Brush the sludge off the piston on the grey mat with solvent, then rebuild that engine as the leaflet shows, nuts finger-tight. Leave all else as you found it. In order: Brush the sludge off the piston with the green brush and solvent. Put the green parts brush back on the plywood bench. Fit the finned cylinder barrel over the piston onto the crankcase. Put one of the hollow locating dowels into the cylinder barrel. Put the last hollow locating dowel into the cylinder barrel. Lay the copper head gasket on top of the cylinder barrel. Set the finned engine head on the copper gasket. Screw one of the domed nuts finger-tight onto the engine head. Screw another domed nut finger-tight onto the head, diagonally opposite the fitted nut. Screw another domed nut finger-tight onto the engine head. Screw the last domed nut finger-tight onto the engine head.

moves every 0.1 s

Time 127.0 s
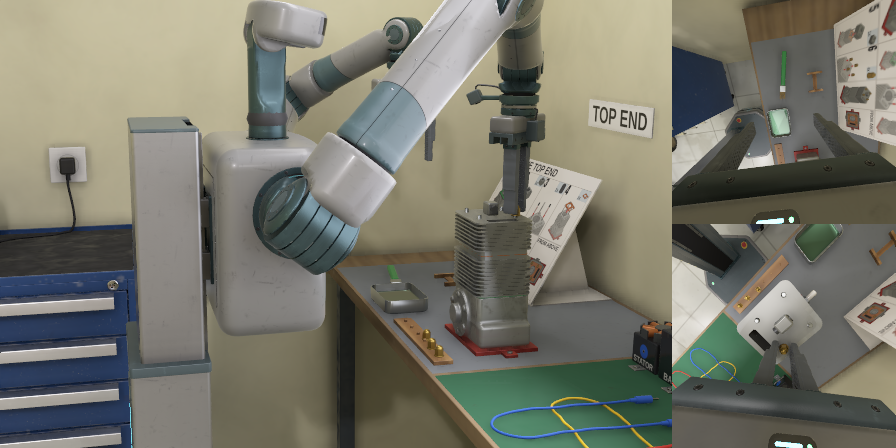C513 R580586657500600500553500585022e555489580 L535574740500600500598500521108e468544776

R500499498501424500500
R498499499500424499500
R498499499500423499500
R499499499500423499500e528529492
R500499498500423500500
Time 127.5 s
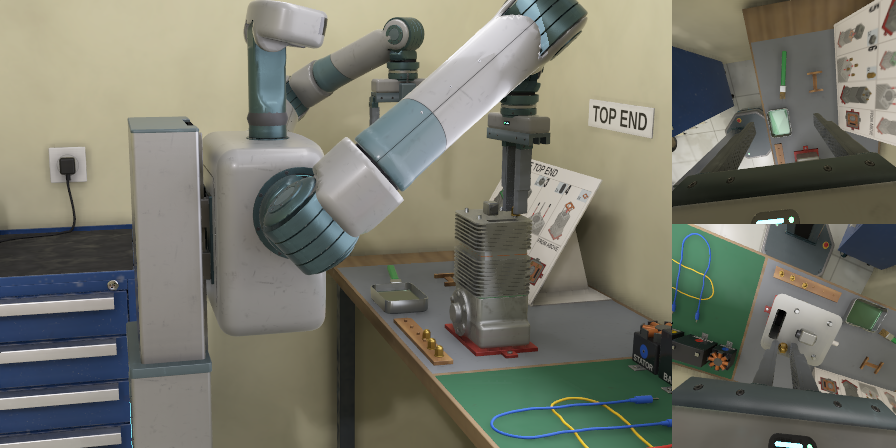C513 R580586657500600500449500586022e569501573 L535574740500600500598500521108e468544776

R500499498500423500500
R500499498500423500500e523530496
R500499499500423500500
R499499499500423500500
R499500499500423500500e518528500
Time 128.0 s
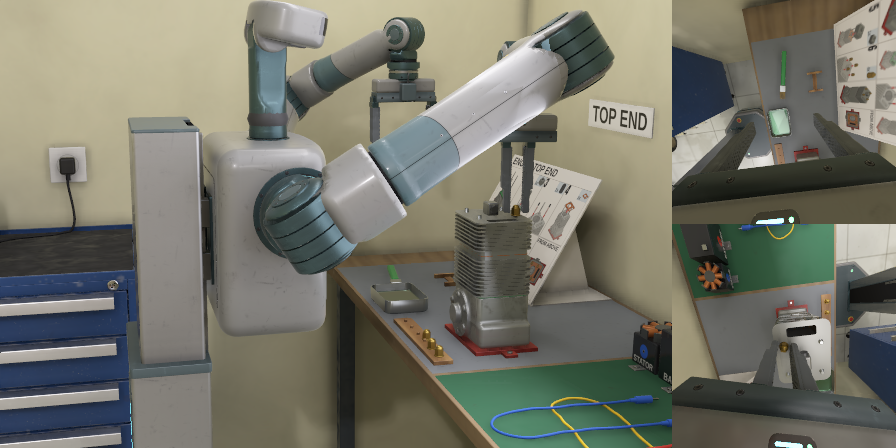C513 R580586657500600500400500494022e578513571 L535574740500600500598500521108e468544776

R499500498500423500500
R499500498500424500500e513523502
R499499498500427500500e510519502
R499499499500431500500
R499499499500432500500
